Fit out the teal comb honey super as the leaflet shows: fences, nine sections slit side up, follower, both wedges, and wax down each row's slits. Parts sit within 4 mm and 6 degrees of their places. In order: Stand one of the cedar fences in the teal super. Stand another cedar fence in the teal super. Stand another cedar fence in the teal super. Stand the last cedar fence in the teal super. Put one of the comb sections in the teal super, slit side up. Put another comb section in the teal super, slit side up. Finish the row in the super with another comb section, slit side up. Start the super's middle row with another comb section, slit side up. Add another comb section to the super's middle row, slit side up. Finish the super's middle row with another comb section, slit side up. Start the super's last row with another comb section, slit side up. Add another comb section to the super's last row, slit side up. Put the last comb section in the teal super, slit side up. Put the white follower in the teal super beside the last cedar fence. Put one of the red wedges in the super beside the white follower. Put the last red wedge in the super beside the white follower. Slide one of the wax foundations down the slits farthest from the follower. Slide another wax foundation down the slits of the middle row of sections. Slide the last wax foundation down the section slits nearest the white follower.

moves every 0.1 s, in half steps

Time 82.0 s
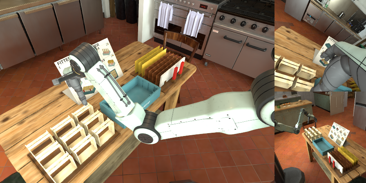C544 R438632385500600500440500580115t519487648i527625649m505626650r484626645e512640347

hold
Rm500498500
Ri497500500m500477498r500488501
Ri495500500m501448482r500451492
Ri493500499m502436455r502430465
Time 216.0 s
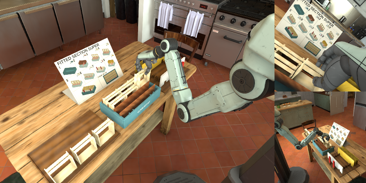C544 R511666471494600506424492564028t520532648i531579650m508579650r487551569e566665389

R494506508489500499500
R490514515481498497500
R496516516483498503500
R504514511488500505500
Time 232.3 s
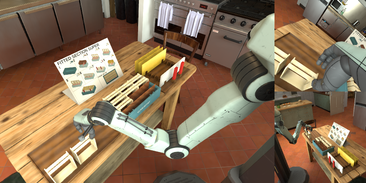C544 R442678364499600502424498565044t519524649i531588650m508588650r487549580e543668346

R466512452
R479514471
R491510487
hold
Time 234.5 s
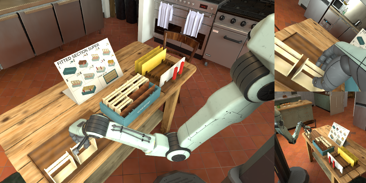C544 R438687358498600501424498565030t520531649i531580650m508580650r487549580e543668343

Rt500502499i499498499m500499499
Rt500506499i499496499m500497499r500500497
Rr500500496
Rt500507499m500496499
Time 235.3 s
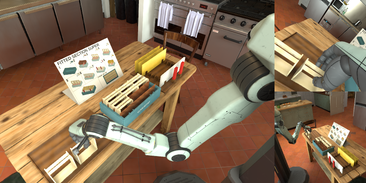C544 R438687358498600501424498565028t519531649i531578650m508579650r487549573e543668343

R500478500
R500458500r500501498
R500434500
R504414506
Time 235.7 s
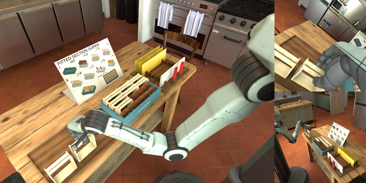C544 R438681358498600501424497565028t519531649i531578650m508579650r487549571e539667343

R512406513t501507499r499501498
R523412530
R542430555
R558456572502500501500
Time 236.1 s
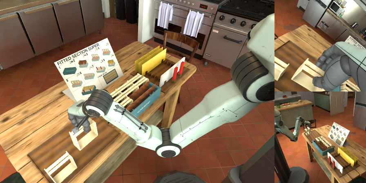C544 R444660365497600501424497565028t520531649i531578650m508579650r486551569e533663346

R565480580
R568494584504500502500
R568498584504500502500
R568500582504502502500
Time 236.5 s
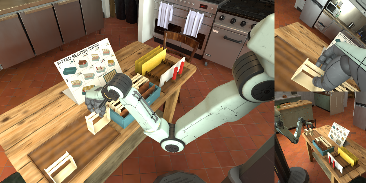C544 R456657380495600503424494564028t520531649i531578650m508579650r486551569e541667353

R566500583504502502500
R566500583505500503500
R568502584504500504500
R568502584503502504500
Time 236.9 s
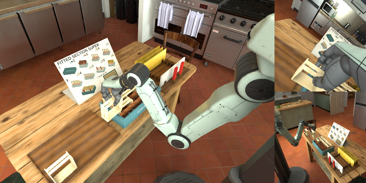C544 R471657399493600506424491564028t520531649i531578650m508579650r486551569e551671359

R566500583504502502500
R567500581505500503500
R568500582504500504500
R568500584503502504500
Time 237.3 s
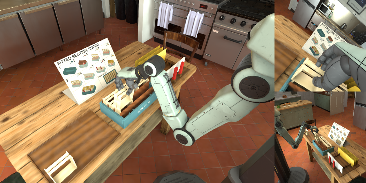C544 R487657419489599508425486564028t520531649i531578650m508579650r486551569e560672364

R568500584504502502500
R563502579
R556504571502500501500
R544508554
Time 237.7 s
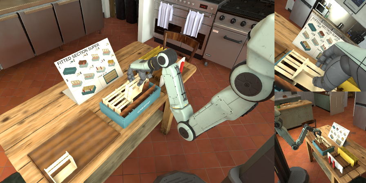C544 R500658435488599509425484564028t520531649i531578650m508579650r486551569e565672370

R528514534
R514512516
R506506505
R500502500503502499500
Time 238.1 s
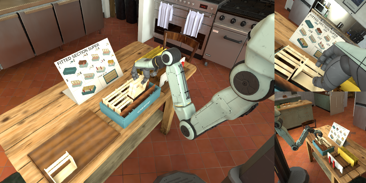C544 R505660442487599510425484564028t520531649i531578650m508579650r486551569e568672371

hold
hold
R496506500499500497500
R492512498497500496500
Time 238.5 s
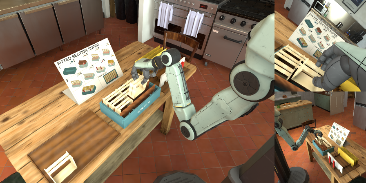C544 R505661442488599510425484565028t520531649i531578650m508579650r486551569e567672371

R491514500
R495512502
R499510502
R500510500
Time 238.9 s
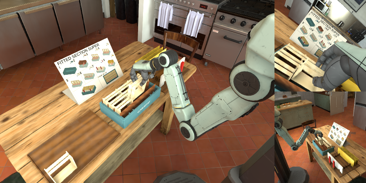C544 R504663442489599510425486565028t520531649i531578650m508579650r486551569e567672370

R504508497
R506504496
R507500495
R504500496
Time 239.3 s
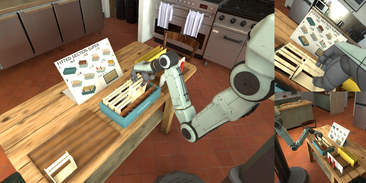C544 R505664441489599510425486565028t520531649i531578650m508579650r486551569e569673368

R499502502497500496500
R493504505493500492500
R489508508491500491500
R488508510493500492500
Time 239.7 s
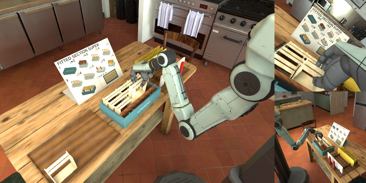C544 R504665441493600506425491565028t520531649i531578650m508579650r486551569e566672371

hold
R497500501
hold
hold
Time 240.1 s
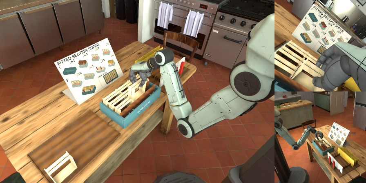C544 R503666442496600504425494565028t520531649i531578650m508579650r486551569e565671373

R493510505496500496500
R488520510491500491500
R490536506
R496548503
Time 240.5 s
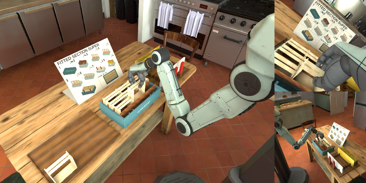C544 R501671443500600500425500566028t520531649i531578650m508579650r486551569e563670374

R501554498
R499552497
R498546499
R498536499
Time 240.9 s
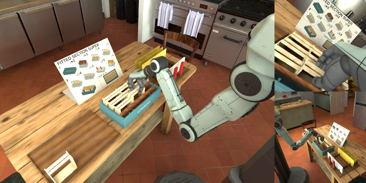C544 R501682443500600500424500566028t520531649i531578650m508579650r486551569e567673368

R497522496
R498510495
R499504497
hold
